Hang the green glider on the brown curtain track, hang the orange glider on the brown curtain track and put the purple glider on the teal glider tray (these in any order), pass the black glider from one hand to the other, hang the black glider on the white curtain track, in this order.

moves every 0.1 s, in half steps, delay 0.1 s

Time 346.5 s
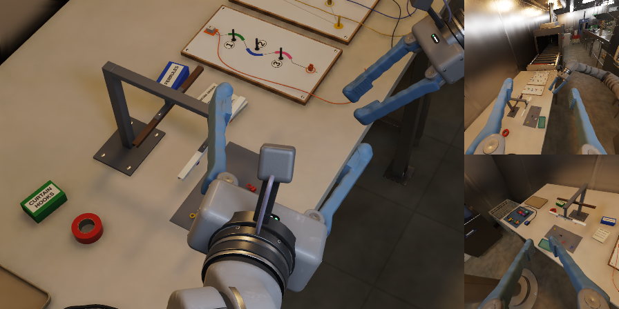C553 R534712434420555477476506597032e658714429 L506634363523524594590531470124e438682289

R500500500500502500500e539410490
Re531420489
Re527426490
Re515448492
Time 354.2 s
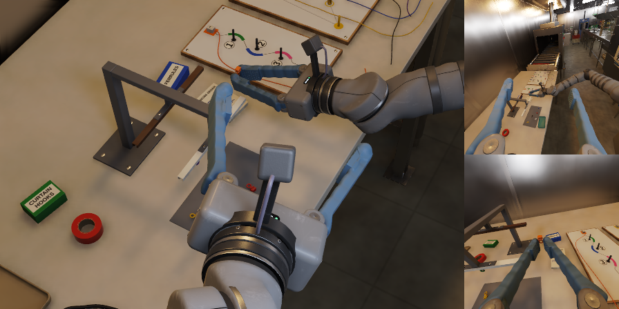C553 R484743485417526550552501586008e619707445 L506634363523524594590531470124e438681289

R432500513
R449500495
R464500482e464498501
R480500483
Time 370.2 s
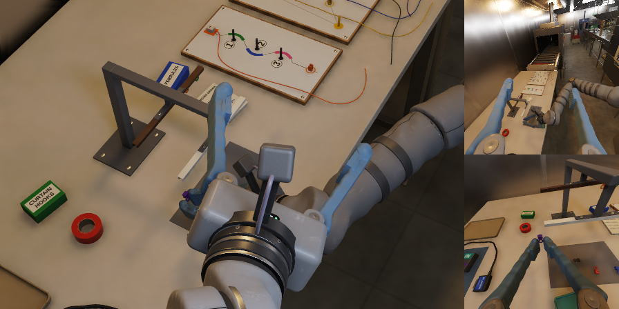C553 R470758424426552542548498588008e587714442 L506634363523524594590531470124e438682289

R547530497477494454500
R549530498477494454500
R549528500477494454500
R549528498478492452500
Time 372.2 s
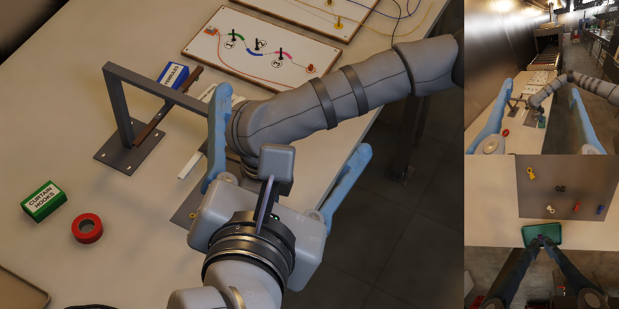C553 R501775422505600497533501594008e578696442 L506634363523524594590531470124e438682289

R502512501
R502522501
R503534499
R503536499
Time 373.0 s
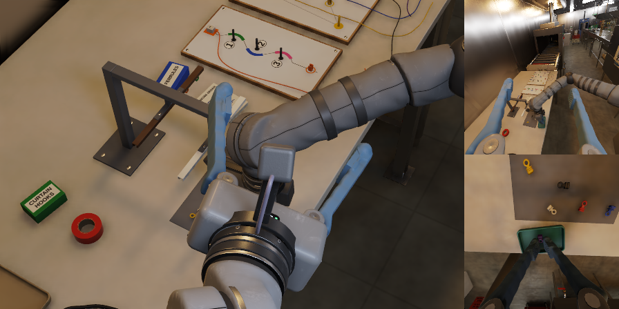C553 R502783422505600497533501594008e578700442 L506634363523524594590531470124e438682289

hold
hold
R500500500500500500510
R502500501500500500506
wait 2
R500500500
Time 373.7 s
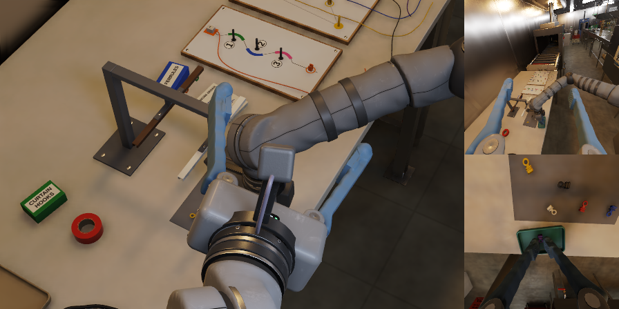C553 R502783422505600497533501594014e578700442 L506634363523524594590531470124e438682289

hold
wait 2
R498484499500500500506 L493512508504500501500
R497470501499500502511 L484530518509500505500
R492456504502498511500 L468558533516500510500
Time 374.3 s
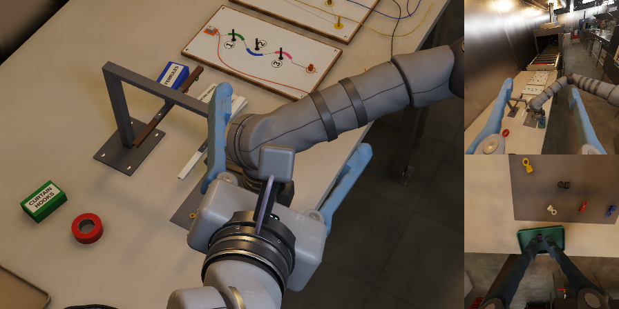C553 R502782422505600497533501594015e578699442 L506635364523524595590532471124e438684289

R490458505508496522500 L455582546523498514500
R487470506510496533500 L447600556528498516500
R485482508512494540500 L444608561530498517500e519688468
R484492509513494544500 L441612562532498517500
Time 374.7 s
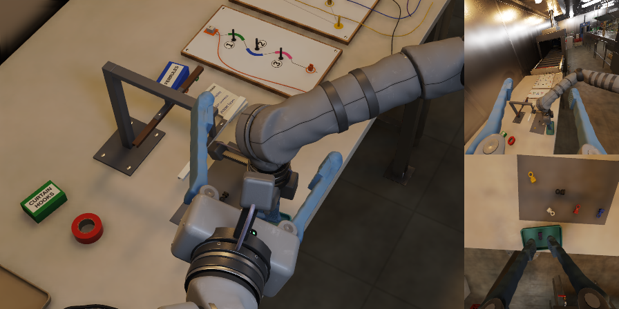C553 R500776423490599502531501595026e586699444 L497650373520511597587543477124e438708285

R484494509514492547500 L440614560533498515500
R485496508514492547500 L437616555534498511500
R486496504511490548500 L435616550535498508500
R489498502509490547500 L431618542537498502500
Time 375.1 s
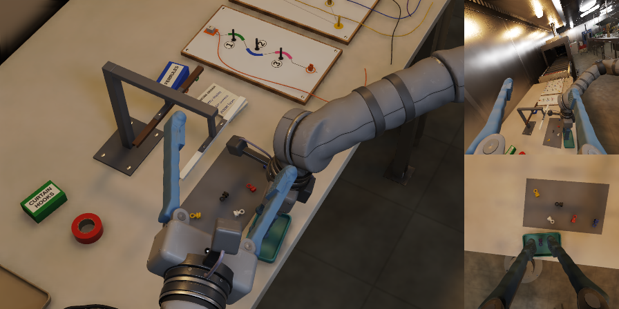C553 R498775424468594508527501596026e599704446 L489666381520496598584552485124e448740276

R491496503509490547500 L429618535537498498467
R493496502507488547500 L428616526537498489500
R493496502508488545503 L425610517537498483460e593590430
R495498503506488544500 L423606504534496475460e601586450
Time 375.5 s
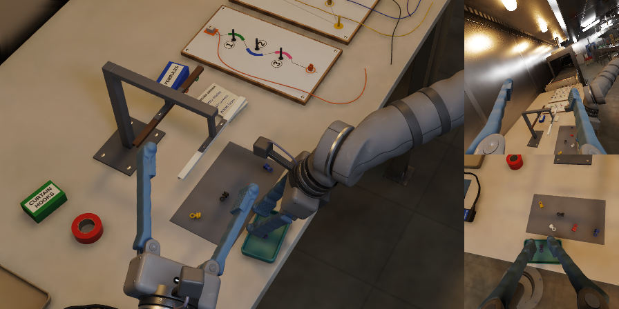C553 R496775425444582510521502598026e612711445 L478685387520476595585553496124e464761263

R496498501506486544500 L420602494532494468460e620588477
R498498499503488535500 L436578491524494472460e600568491
R500498500503492522500 L462546494515496482460e551534492
L482518496507498492460e503500484
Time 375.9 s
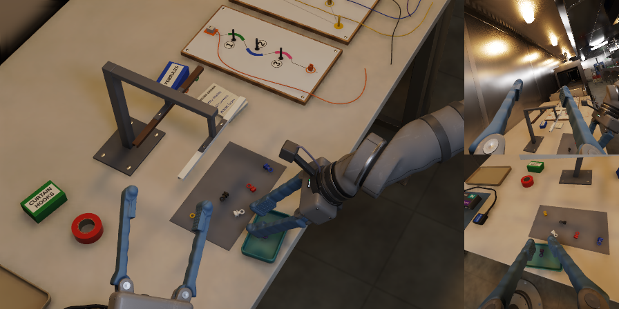C553 R495774425426567508513503599029e622716443 L466701387513457590592538505079e479772260

R499500502500496513500 L482520492504498489460e508502484
R497498501502492524500 L467538485505498474471e547524491
R497500503503486535500 L455556476505496461500e573538489
R499500504503480541500 L449564475501494454500e570532479
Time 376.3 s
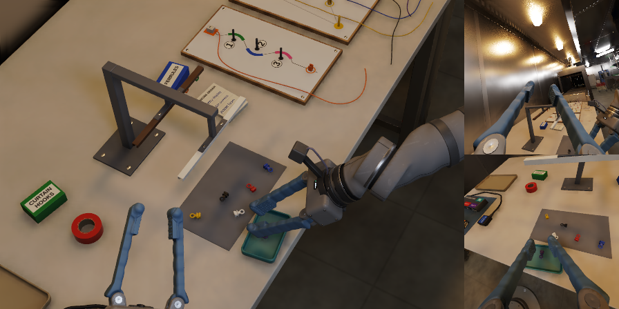C553 R495774425419558506509503600029e627718441 L461707385506454589596527507026e484774258

R498500506503476541500 L451562475495490452500e532510456
R497498508503470541500 L455556478488488454500
R496498513503468535500 L463548485485486457500
R492498518504464527500 L470542490481486462500e357380399
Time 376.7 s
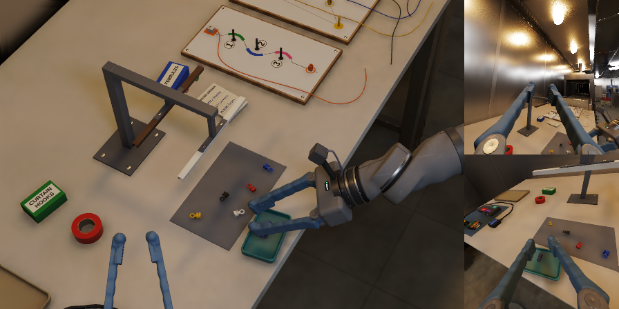C553 R494774427408539493493501600029e633722439 L454716381490459591599502512026e484773248

R488496523504462518500 L472540495477484467500
R485494533506458508500e436428533 L471548499470480469500
R481494538505456497500 L468554506465478471500
R479494544504456487500 L472556514460476474500
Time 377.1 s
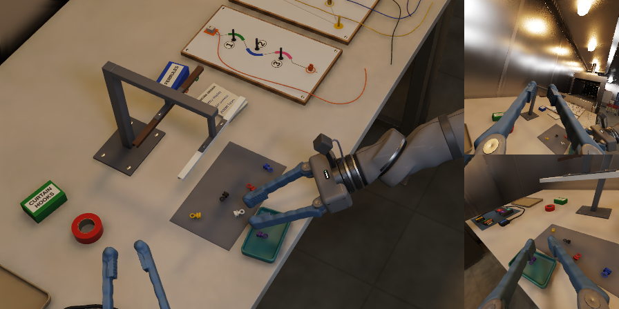C553 R492773430408532476474497597029e624712443 L450721381477472593597487520026e461752238

R474498546505458479500 L475556523458476480500
R461502554506462477500 L479556531455474483500
R449508557505470479500 L483556537456474487500
R446510547 L488554542455474489500
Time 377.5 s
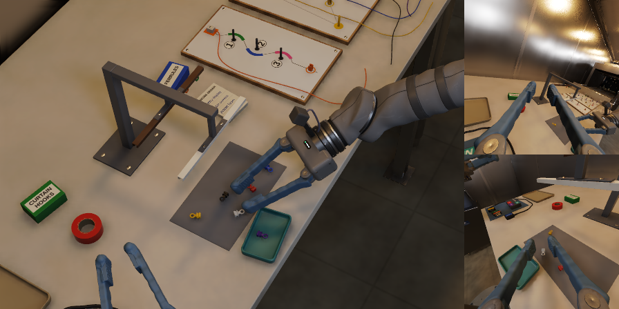C553 R487773438419541457452498588029e605702446 L446730385461496592591483537026e452744246

R455510533503492492500 L488554547454474493500
R471506518 L492550550453474495500
L492548550455476495500
R495500503 L494542544461478497500
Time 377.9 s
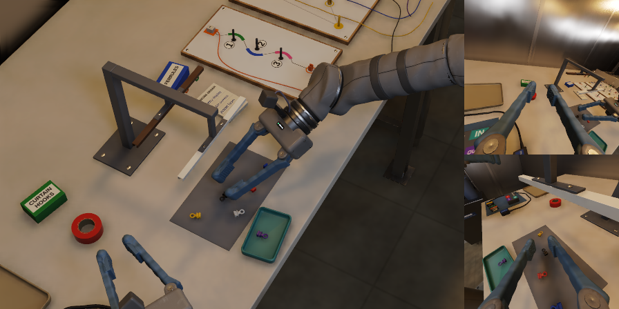C553 R480775444424545453447500585029e595702446 L444739393449520583584491554026e451745264

L495534534469482498500
R500500500500500500500 L497522522479488499500
hold
hold
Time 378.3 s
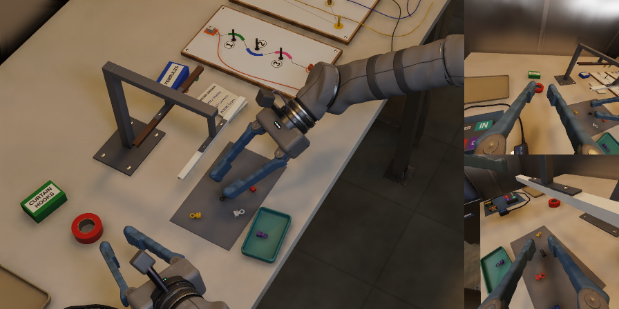C553 R480775444424545453447500585029e595702446 L443744398442533574578500562026e452747276

hold
hold
R500500500500500500491
hold
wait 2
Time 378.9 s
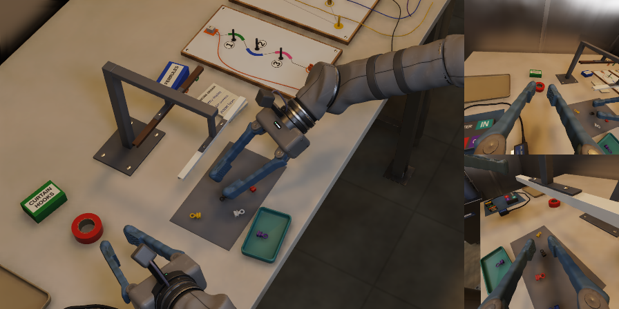C553 R480775444424545453447500585027e595702446 L443744398441534573578500563026e452747277

hold
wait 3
R496510505500500500511
R494518511500500500514
R494526513
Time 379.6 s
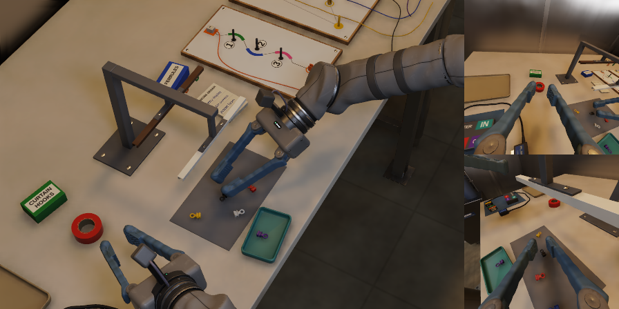C553 R480776445424545453447500585020e594703445 L443744398441534573578500563026e452747277

R495528509
R496524505
R496518501
R492512499
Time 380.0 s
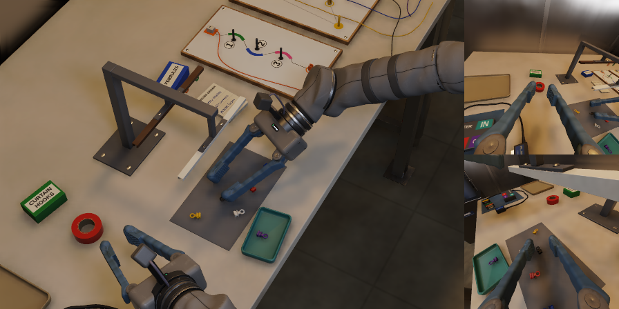C553 R479780446424545453447500585034e592707445 L443744398441534573578500563026e452747277

R490506499
R490502499
R489500501
R489500501
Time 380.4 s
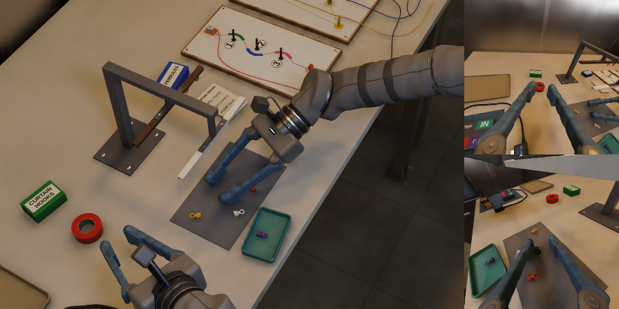C553 R477781445424545453447500585034e591707444 L443744398441534573578500563026e452747277

R489498501
R496494499
R503486499500500500497e501482503
R511478498e513476506
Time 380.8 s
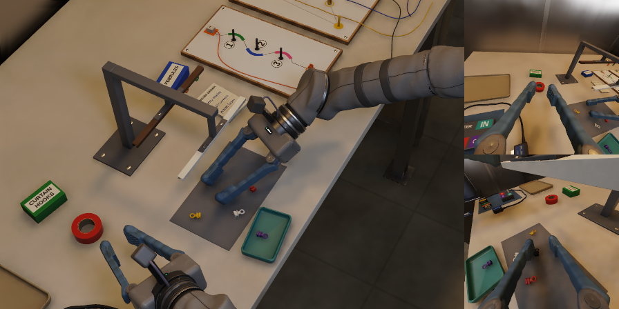C553 R476780445424545453447500585034e590707444 L443744398441534573578500563026e452747277

R516474495500500500492
R523476495
R523478495
R516486495
